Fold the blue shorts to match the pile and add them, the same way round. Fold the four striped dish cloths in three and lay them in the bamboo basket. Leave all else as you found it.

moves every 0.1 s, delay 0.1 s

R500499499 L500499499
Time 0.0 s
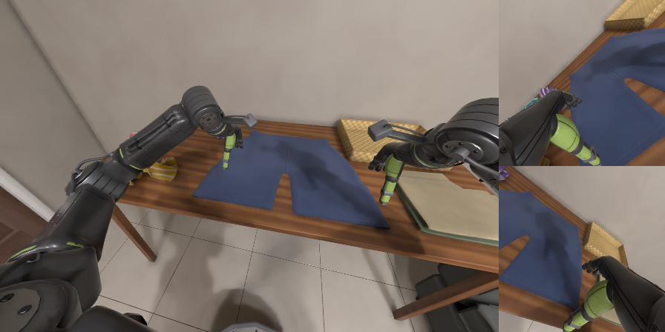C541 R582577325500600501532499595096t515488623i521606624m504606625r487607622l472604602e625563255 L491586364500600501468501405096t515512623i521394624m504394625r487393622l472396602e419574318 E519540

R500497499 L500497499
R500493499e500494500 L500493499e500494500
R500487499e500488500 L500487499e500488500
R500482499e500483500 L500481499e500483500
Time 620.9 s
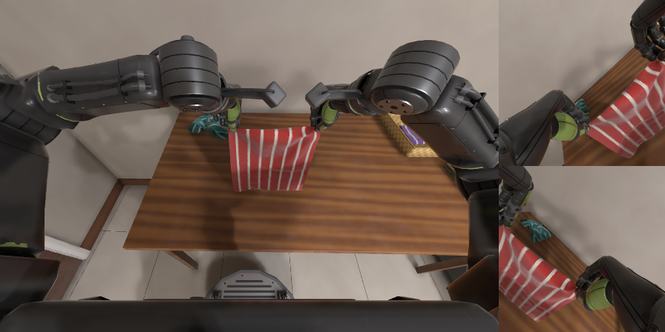C552 R545569335501598517487483598000t516543622i520557625m504557625r487553621l472555609e613566290 L494569336500598517484517403000t515461626i521450626m504450624r487453621l472452610e415541305 E500552

R500494497 L500494496
hold
R499499499
hold
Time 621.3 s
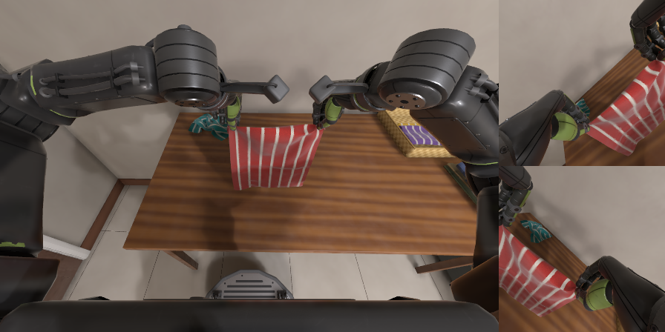C552 R546567334501599517487483598000t516543622i520557625m504557625r487553621l472555609e614562290 L495567334500599517484517403000t515461626i521450626m504450624r487453621l472452610e415539305 E500552

hold
hold
hold
hold
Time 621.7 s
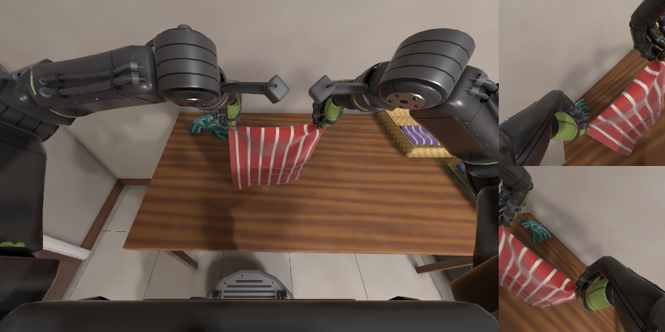C552 R546567334501599517487483598000t516543622i520557625m504557625r487553621l472555609e614562290 L495567334500599517484517403000t515461626i521450626m504450624r487453621l472452610e415539305 E500552

hold
hold
hold
hold
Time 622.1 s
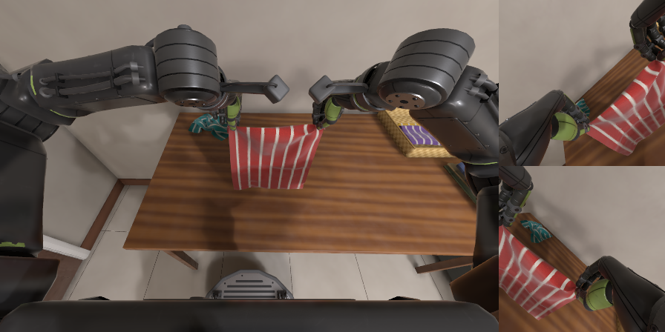C552 R546567334501599517487483598000t516543622i520557625m504557625r487553621l472555609e614562290 L495567334500599517484517403000t515461626i521450626m504450624r487453621l472452610e415539305 E500552

hold
hold
hold
hold
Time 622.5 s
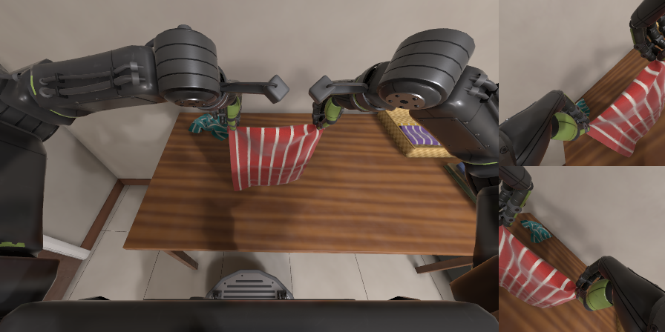C552 R546567334501599517487483598000t516543622i520557625m504557625r487553621l472555609e614562290 L495567334500599517484517403000t515461626i521450626m504450624r487453621l472452610e415539305 E500552

hold
hold
hold
hold
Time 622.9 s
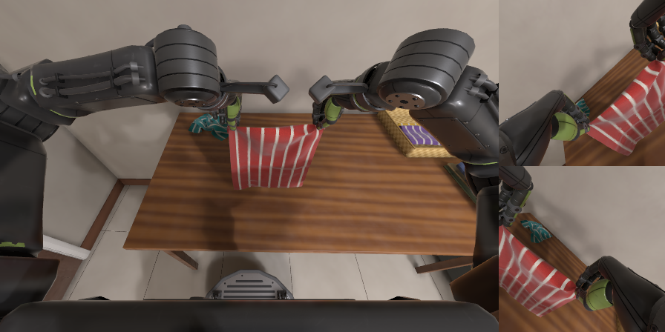C552 R546567334501599517487483598000t516543622i520557625m504557625r487553621l472555609e614562290 L495567334500599517484517403000t515461626i521450626m504450624r487453621l472452610e415539305 E500552

hold
hold
hold
hold
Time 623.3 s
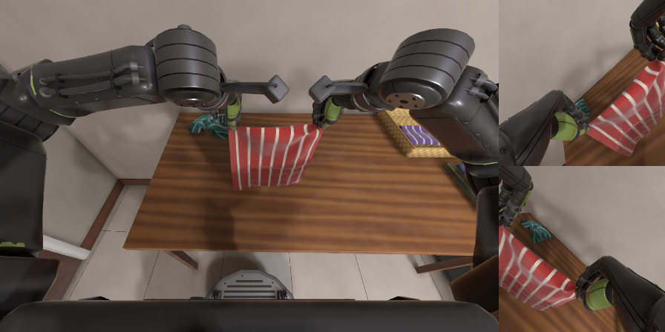C552 R546567334501599517487483598000t516543622i520557625m504557625r487553621l472555609e614562290 L495567334500599517484517403000t515461626i521450626m504450624r487453621l472452610e415539305 E500552

hold
hold
hold
hold
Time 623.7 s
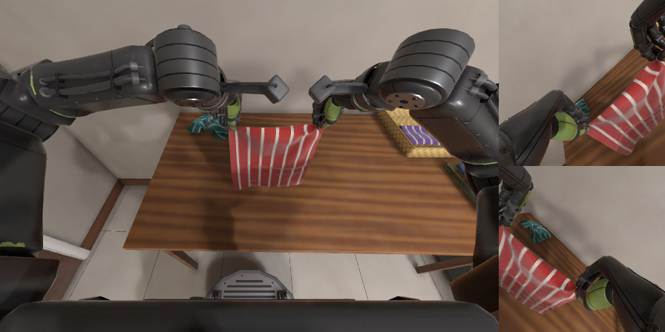C552 R546567334501599517487483598000t516543622i520557625m504557625r487553621l472555609e614562290 L495567334500599517484517403000t515461626i521450626m504450624r487453621l472452610e415539305 E500552

hold
hold
hold
hold
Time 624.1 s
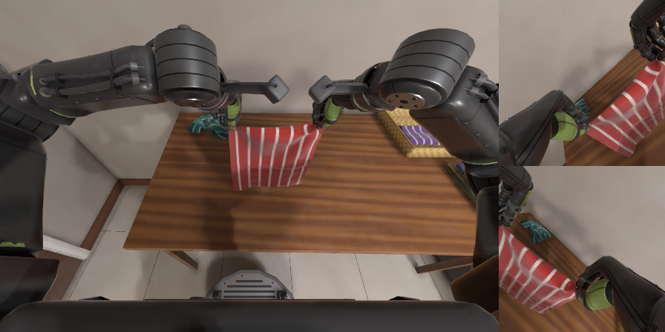C552 R546567334501599517487483598000t516543622i520557625m504557625r487553621l472555609e614562290 L495567334500599517484517403000t515461626i521450626m504450624r487453621l472452610e415539305 E500552

hold
hold
hold
hold
R500503499501500500500 L500503499
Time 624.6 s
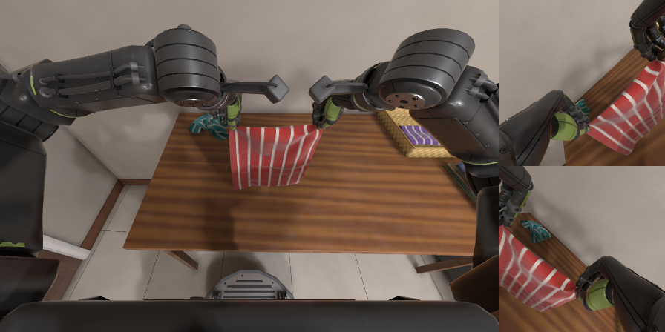C552 R546567334501599517487483598000t516543622i520557625m504557625r487553621l472555609e614562290 L495567334500599517484517403000t515461626i521450626m504450624r487453621l472452610e415539305 E500552

R500508498 L500509499
R501515498 L501516499501500499500
R501520500 L500520501
R501519507 L500519507
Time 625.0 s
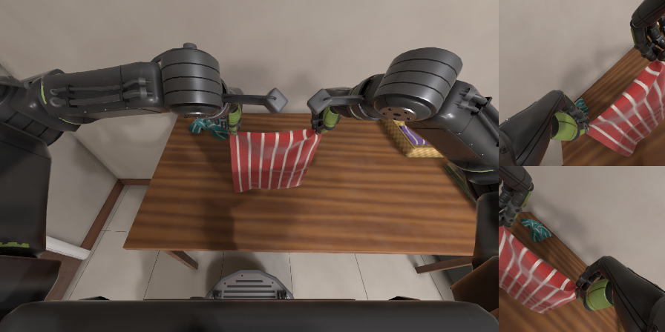C552 R546572334501598518487483598000t516543622i520557625m504557625r487553621l472555609e615564289 L495572335501598518484518403000t515461626i521450626m504450624r487453621l472452610e415542306 E500552

R500516515 L500516515
R500513522 L500514522
R500513526 L499513526
R500514525501500500500 L499513525
